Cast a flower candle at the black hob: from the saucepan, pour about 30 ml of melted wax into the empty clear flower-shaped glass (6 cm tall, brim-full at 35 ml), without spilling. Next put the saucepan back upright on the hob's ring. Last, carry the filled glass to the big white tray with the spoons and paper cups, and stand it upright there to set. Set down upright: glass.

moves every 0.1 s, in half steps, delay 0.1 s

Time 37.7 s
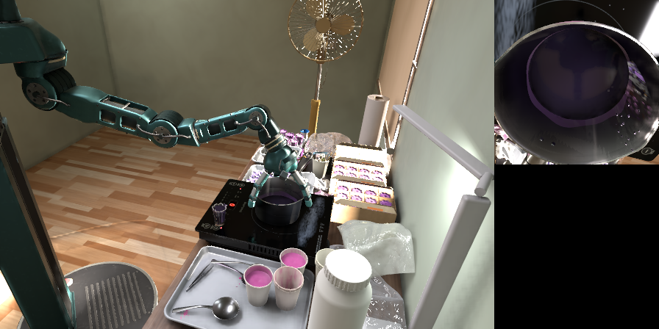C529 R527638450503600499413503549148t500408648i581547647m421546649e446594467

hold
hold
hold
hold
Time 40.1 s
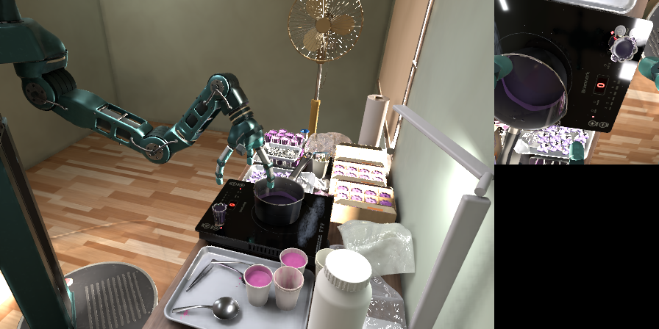C529 R501616442502600500422502562133t500422653i564537653m437536653e441605462

R434524479501512504500t500510500i490494500m510495500
R448528483499510504500t500509500i490494500m509495500
R464530486499506503500t500508500i490494500m509495500
R481528493501504502500t500508500i490494500m510494500
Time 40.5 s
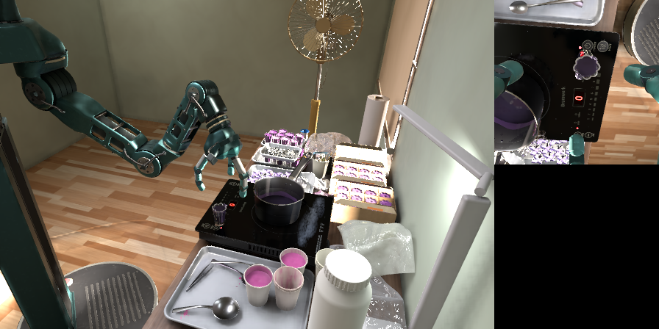C529 R487620438501600500428501569106t500433653i551530653m449529653e435615460

R493520498t500508500i490494500m510494500
R498510501t500509500i490494500m510494500
Rt500509500i491495500m509495500
R500500500t500509500i495497500m505497500
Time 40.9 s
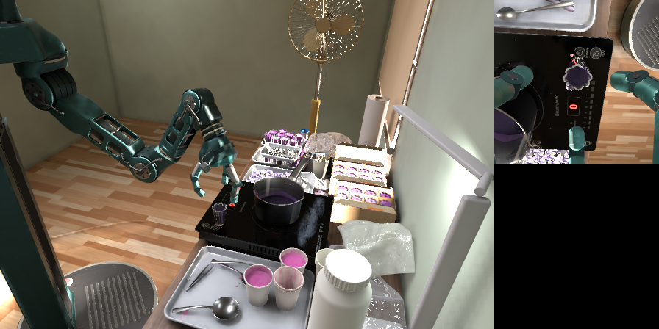C529 R485625437500600500429500570081t500444653i539523653m461523653e432618460

Rt500511500i497498500m503498500
Rt500512500
Rt500506498i490494497m510494497
Rt500502500i501501500m499501500
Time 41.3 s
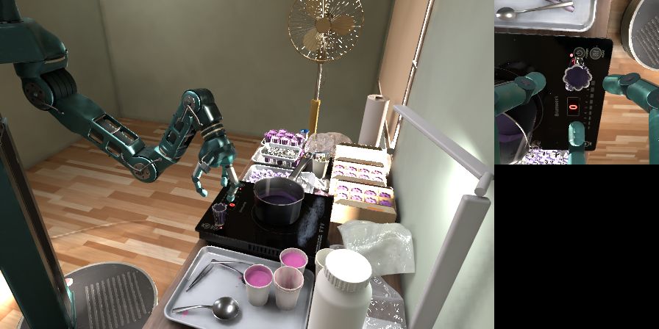C529 R485625437500600500429500570064t500458653i534520653m466520653e432618460

R500506500t500499500m496502500
R500514500
R498526501
R498536501
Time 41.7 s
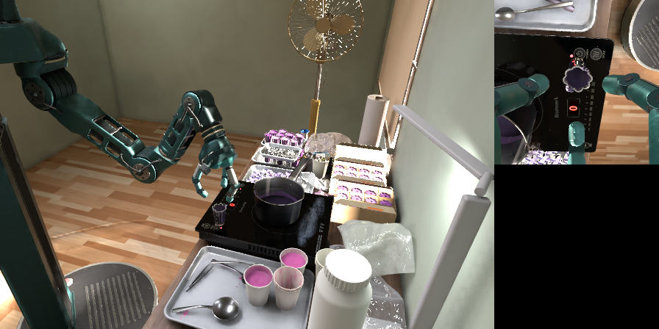C529 R485626437500600500429500570063t500459652i534520653m466520652e431619460

R499544498
R499546498
R500544500
R500538500
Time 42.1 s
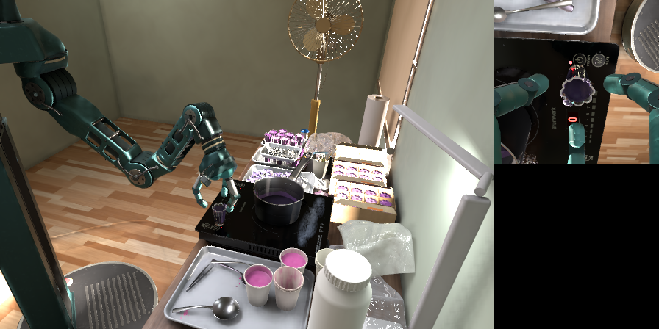C529 R485635437500600500429500570064t500459652i535520653m465520652e427625461

R500530500
R500524500
R500516500
R500510500
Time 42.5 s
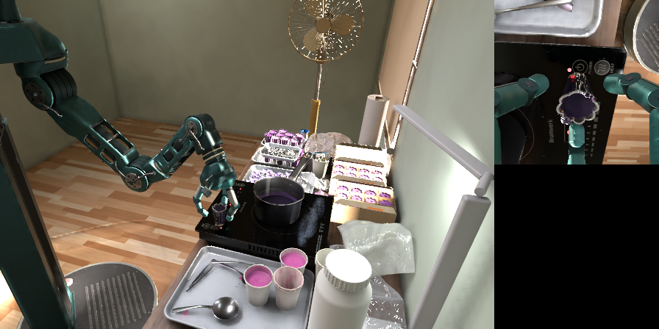C529 R485642437500600500429500570065t500459652i535520653m465520652e424628461

hold
hold
R498500501
hold
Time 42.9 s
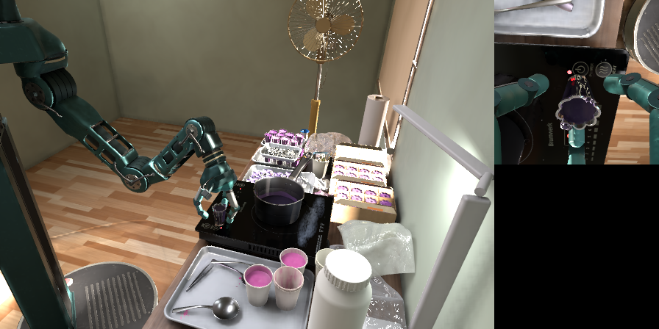C529 R485644437500600500429500570065t500459652i535520653m465520652e424629462

R500500500t500503500i497498500m502499500
Rt500505500i495497500m504498500
Rt500505500
Rt500505500i495497500m504498500
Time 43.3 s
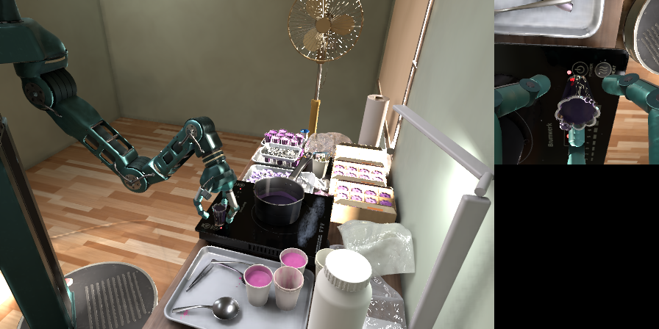C529 R485644437500600500429500570060t500462652i532519653m466519652e423629462

Rt500505500i495497500m504498500
Rt500505500i495497500m504498500
Rt500505500i495497500m504498500
Rt500505500i495497500m504498500
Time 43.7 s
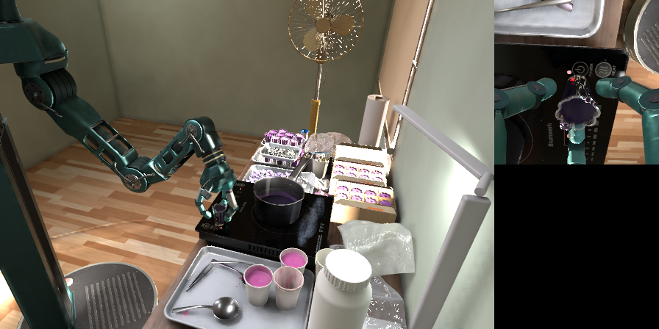C529 R485644437500600500429500570047t500468652i526515653m471517652e424629462

Rt500505500i495497500m504498500
Rt500505500i495497500m504498500
Rt500505500i495497500m504498500
Rt500505500i497499499m504498500
